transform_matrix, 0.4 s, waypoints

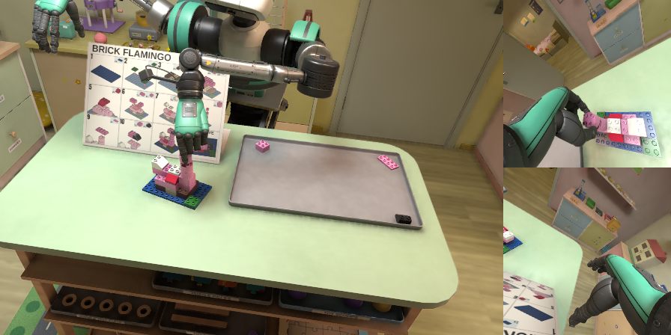R 497 -360 1106, 0 0 -100, 100 0 0, 96, tips 15 -12 123, 21 106 124, 4 106 125, -13 107 122, -28 104 102. L 623 26 932, 0 0 -100, -92 -40 0, 16, tips 15 -24 124, 15 -65 125, 7 -45 63, -10 -43 56, -22 -41 51. Base. Camera 1286 357 1499, -75 -18 -63, -29 95 7
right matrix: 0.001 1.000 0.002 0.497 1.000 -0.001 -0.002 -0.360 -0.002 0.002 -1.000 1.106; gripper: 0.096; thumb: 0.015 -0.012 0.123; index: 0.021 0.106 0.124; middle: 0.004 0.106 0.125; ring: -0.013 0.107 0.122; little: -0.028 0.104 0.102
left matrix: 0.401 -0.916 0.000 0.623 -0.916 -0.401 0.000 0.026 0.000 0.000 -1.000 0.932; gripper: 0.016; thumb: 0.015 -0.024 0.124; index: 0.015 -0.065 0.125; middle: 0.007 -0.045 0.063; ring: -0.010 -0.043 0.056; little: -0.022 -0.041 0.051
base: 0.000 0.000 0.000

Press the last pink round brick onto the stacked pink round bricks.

right matrix: 0.001 1.000 0.000 0.497 1.000 -0.001 -0.002 -0.360 -0.002 0.000 -1.000 1.106
left matrix: 0.398 -0.917 0.000 0.622 -0.917 -0.398 0.000 0.026 0.000 0.000 -1.000 0.924; gripper: 0.001; thumb: 0.017 -0.043 0.120; index: 0.018 -0.048 0.120; middle: 0.007 -0.045 0.062; little: -0.021 -0.041 0.051
